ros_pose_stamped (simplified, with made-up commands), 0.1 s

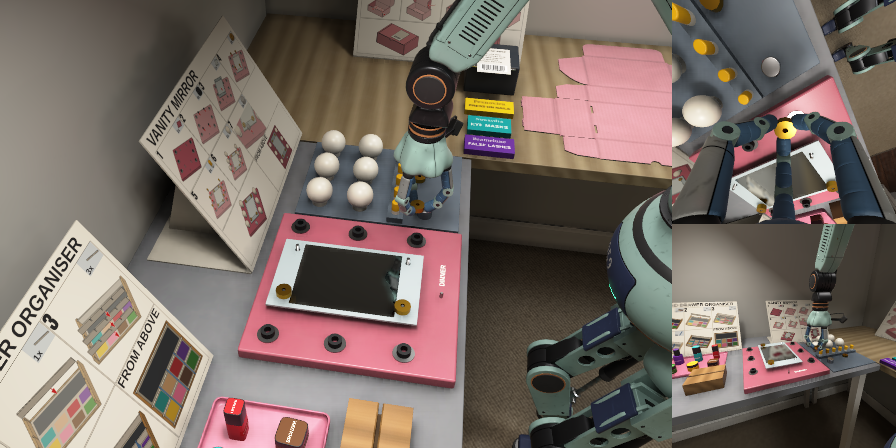R 406 -45 89, 1 -1 -100, -47 88 -1, 20, tips 0 -17 146, 16 9 146, -16 8 146. Base. Camera 407 822 841, 12 -72 -68, -99 -17 1
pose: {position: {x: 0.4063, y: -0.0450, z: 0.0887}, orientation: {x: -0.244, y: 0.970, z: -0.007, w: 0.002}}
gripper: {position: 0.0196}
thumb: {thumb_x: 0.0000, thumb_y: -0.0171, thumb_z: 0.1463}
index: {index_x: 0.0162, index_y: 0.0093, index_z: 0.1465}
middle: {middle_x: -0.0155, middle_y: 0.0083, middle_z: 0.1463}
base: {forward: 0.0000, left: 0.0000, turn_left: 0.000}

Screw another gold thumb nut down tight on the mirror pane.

pose: {position: {x: 0.4081, y: 0.0054, z: 0.0877}, orientation: {x: -0.429, y: 0.903, z: -0.002, w: 0.002}}
gripper: {position: 0.0048}
thumb: {thumb_x: 0.0000, thumb_y: -0.0085, thumb_z: 0.1421}
index: {index_x: 0.0042, index_y: 0.0026, index_z: 0.1403}
middle: {middle_x: -0.0042, middle_y: 0.0019, middle_z: 0.1403}
